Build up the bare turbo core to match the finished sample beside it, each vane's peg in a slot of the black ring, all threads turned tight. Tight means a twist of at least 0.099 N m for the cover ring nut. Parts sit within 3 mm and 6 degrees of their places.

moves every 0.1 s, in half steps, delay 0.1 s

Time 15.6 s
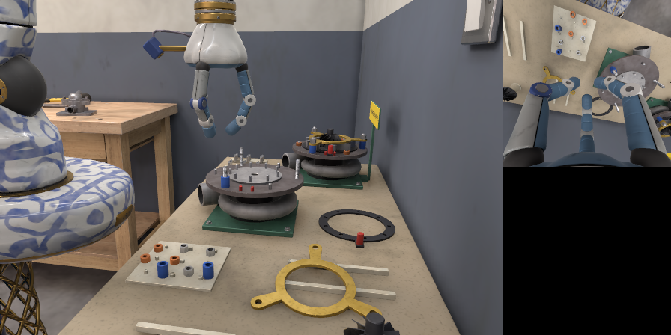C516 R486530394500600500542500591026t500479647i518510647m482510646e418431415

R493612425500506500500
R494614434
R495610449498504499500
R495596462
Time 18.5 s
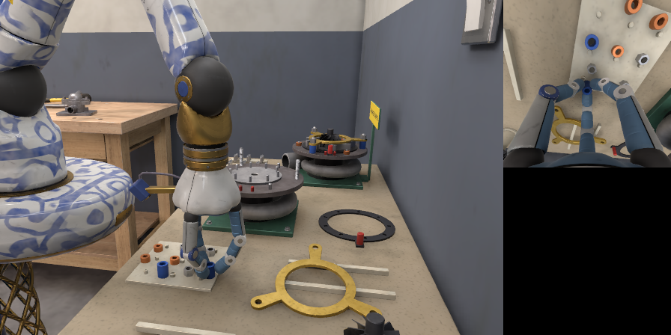C516 R484572375500600500545500589012t500487647i512507648m487508647e445444405

Rt500508495i489494492m511493493
Ri489494493m512494493
R500496500
R500488500i490495495m511494494
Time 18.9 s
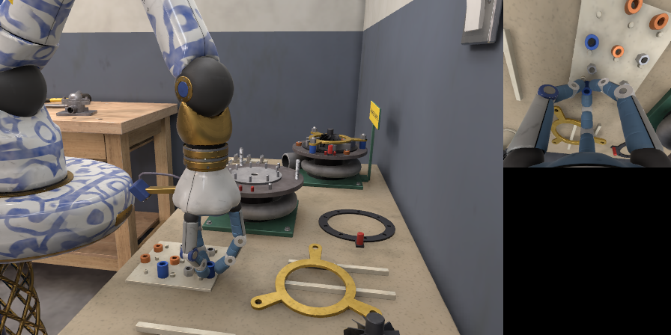C516 R484572375500600500545500589010t500488646i511506646m487507646e445444405

R504472506
R512454519
R528440540
R543432562500498500500
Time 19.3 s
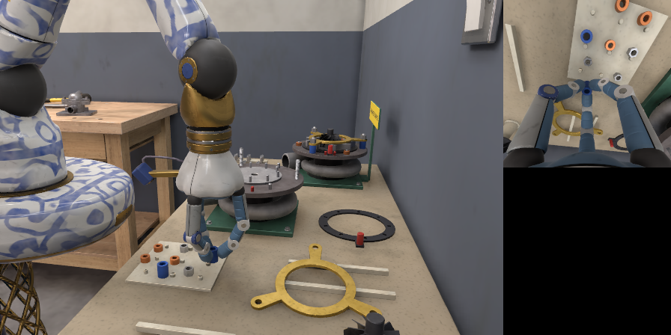C516 R488562381500600500545500589010t500488646i511506646m487507646e441441409

R556432582500496500500
R564434593500494500500
R567438597500494500500
R570444600500494500500
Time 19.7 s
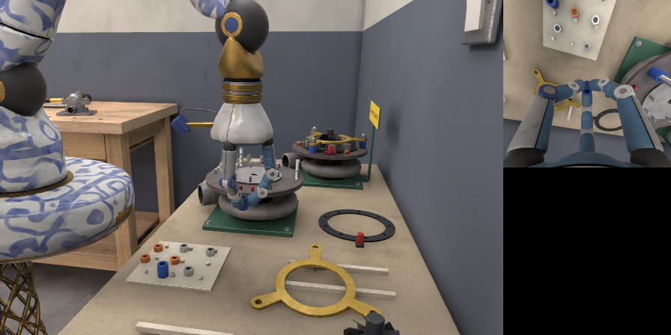C516 R500550398500600499542501591010t500488646i511506646m487507646e437439417

R570450602502494501500
R571456602502494501500
R569464597
R562476588501496498500e533524538
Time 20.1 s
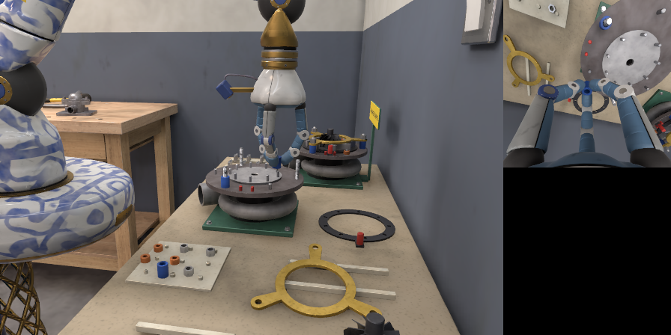C516 R516540421499600499539501592010t500488646i511506646m487507646e442441424

R549492571
R533510550
R518516526
hold
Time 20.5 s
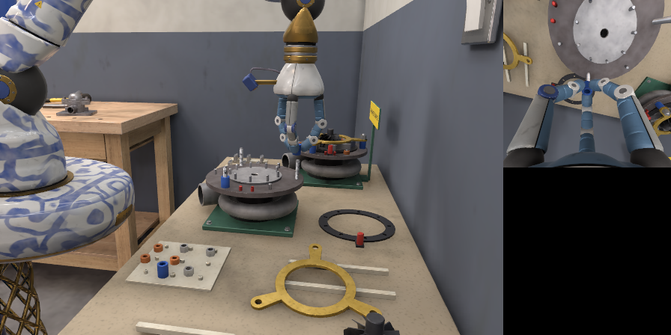C516 R522541430500600500538500593010t500488646i511506646m487507646e447446430

hold
hold
hold
R501502498
R501504498
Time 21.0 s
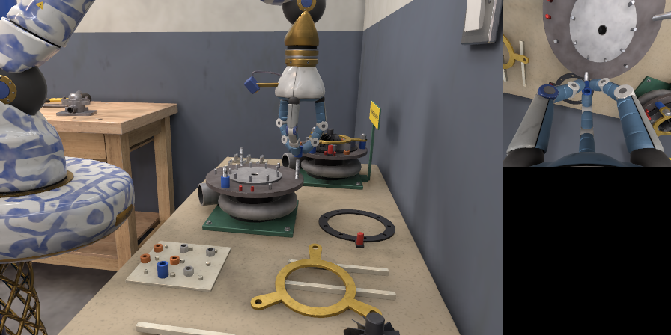C516 R522541430500600500538500593010t500488646i511506646m487507646e447446429

R499506497i489496495
R499506497
R500512500
R500520500t500506497i491497496m510495495
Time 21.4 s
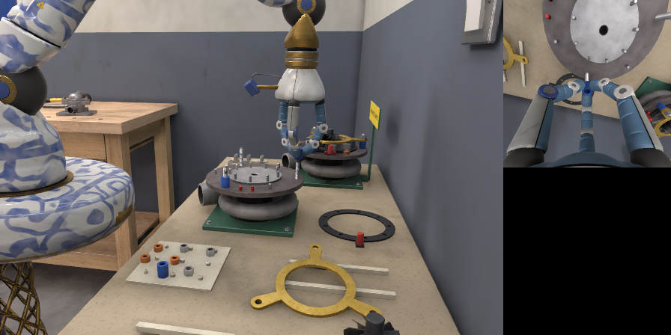C516 R522543429500600500538500593010t500488646i511506646m487507646e448446429

R500524500t500505498i493498497m508496496
R500524500
R500524500
R500526500i493497496
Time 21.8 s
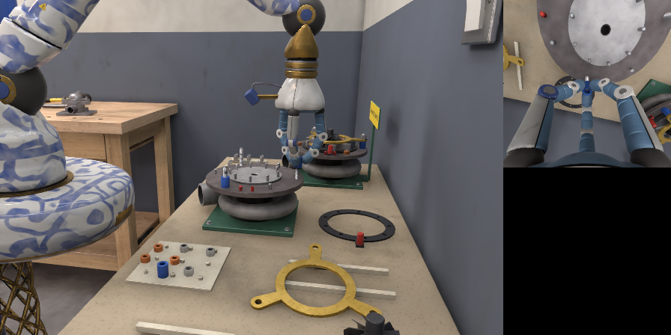C516 R522548430500600500538500593011t500488646i511507647m487507646e450448430

R500524500
R498522499
hold
R501504498
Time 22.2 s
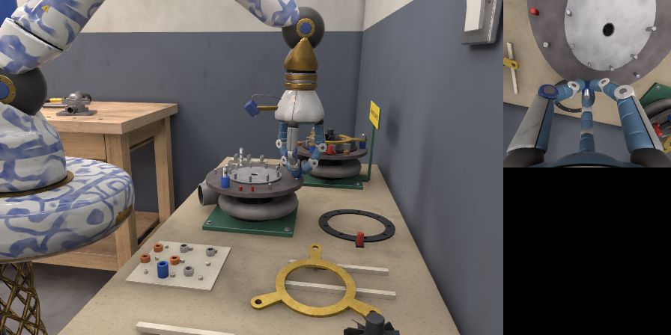C516 R522553430500600500538500593011t500488646i511507646m487507646e451449430

Rm510495495
hold
Rt500504498i495497498m507497497
Rt500501499i498499499m502499499
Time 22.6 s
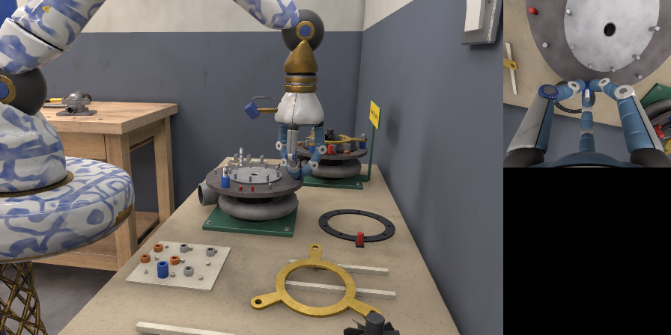C516 R522553429500600500538500593011t500488646i511507646m487507646e451449430

Rt500499500i500501500m499500500
Rt500499500i501501500m499500500
Rt500498500i501501500m498501500
Rt500497500i502501500m498501500
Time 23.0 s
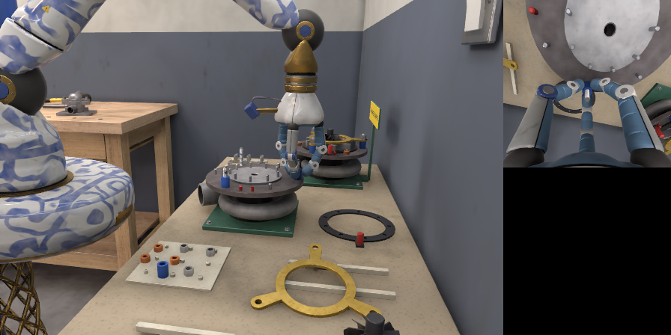C516 R522553429500600500538500593015t500486646i513508647m485508647e451449430

Rt500494500i505503500m495503500
Ri505503500m496502500
Rt500496500i504502500m498501500
hold
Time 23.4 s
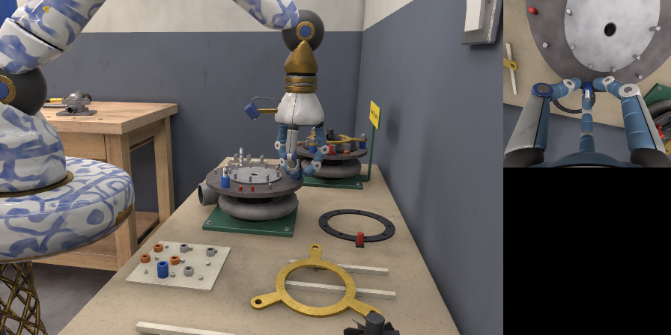C516 R522553429500600500538500593025t500480646i517510647m482510647e451449430

R500496500
R500474500
R498448499
R493416495500502500500
R486396486499504502500
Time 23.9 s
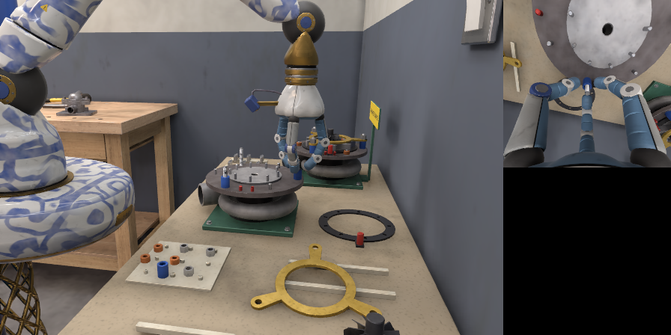C516 R522543429500600500538500592026t500479646i518511647m482510647e447446429

R472386471500506500500
R455396454500508500500
R434424436499510502500
R418458421501510503500
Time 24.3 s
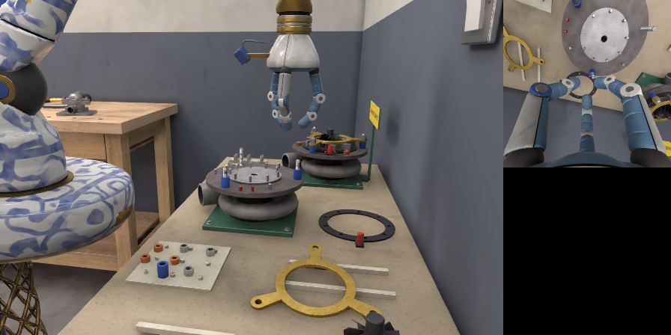C516 R515524422501600500542500591026t500479646i518511647m482510647e434437424

R409496410501510503500
R406526407499510502500
R406550408499510502500
R410564412499510502500
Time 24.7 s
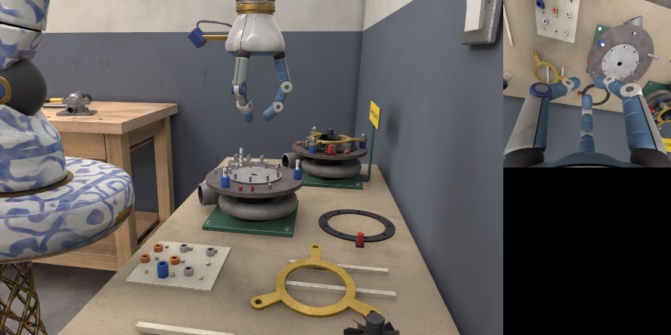C516 R496524404501600500549499587026t500479646i518511647m482510647e420432418

R415578416499510502500
R422586423499510502500
R428596429497510501500
R434600436498510499500
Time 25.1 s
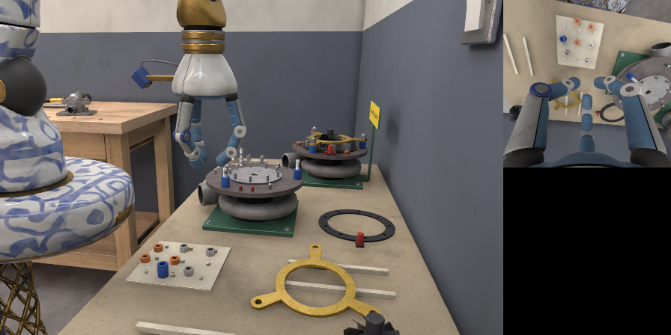C516 R479541387500600501555499584026t500479646i518511647m482510647e419432414

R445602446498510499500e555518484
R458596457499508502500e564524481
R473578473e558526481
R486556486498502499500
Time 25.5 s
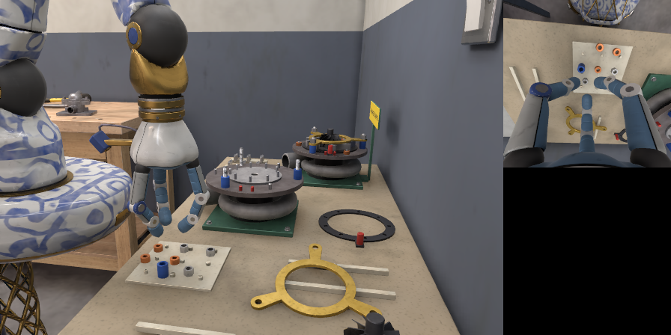C516 R468562377499600501560500580026t500479646i518511647m482510647e431436409

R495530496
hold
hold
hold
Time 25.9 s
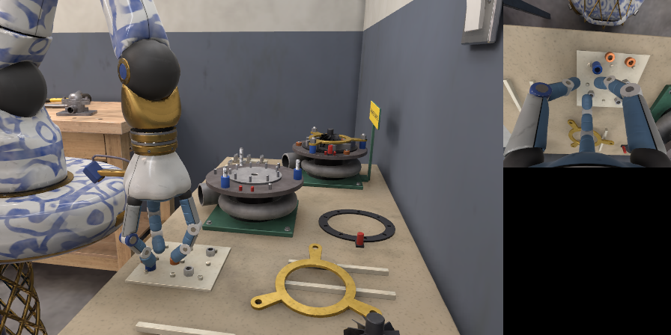C516 R467567376500600500560500580026t500479646i518511647m482510647e434438408

R500500500
R500498500500502500500
R499482502500516500500
R496468505500534500500
R488466510500558500500
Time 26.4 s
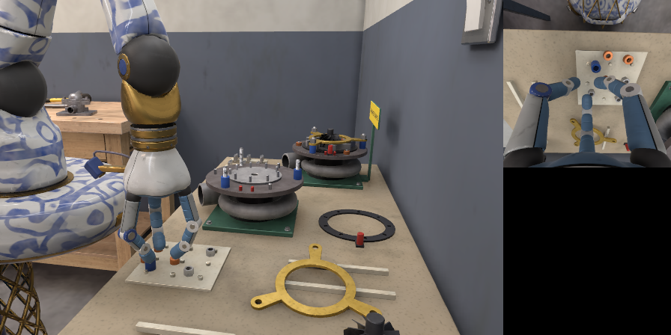C516 R467564376500600500569500572026t500479646i518511647m482510647e431436410

R479478516500578500500
R478498520500588500500
R481518518501588503500
R485530512501574503500
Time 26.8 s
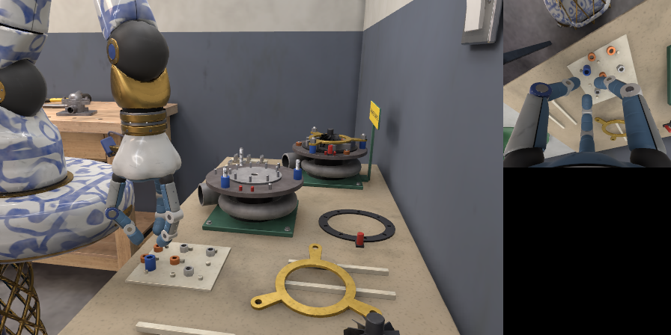C516 R463564380500600500599500515026t500479646i518511647m482510647e428435414

R491532507500554500500
R494520504500530500500
R497508501500510500500
hold
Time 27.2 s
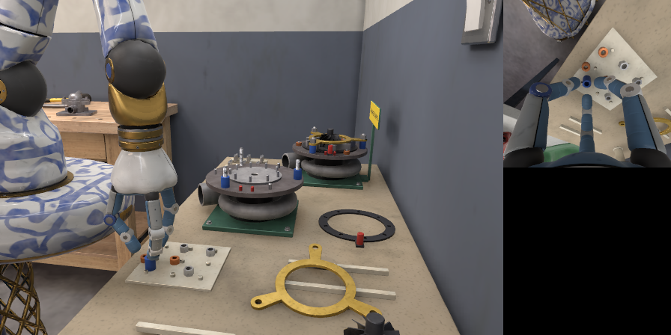C516 R462568381500600500600500496026t500479646i518511647m482510647e432436414

hold
R500510500
R500520500
R501524498
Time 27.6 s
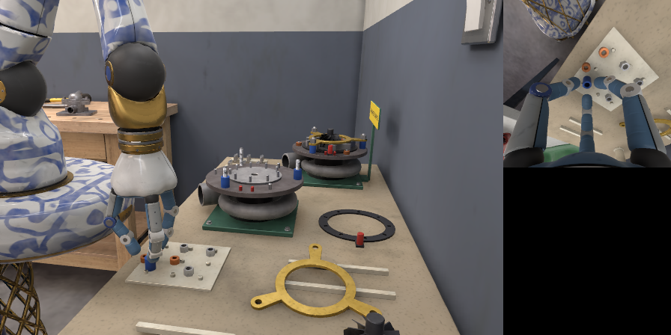C516 R462570381500600500600500497026t500479646i518511647m482510647e434437413

R501520498
R500512500
hold
hold
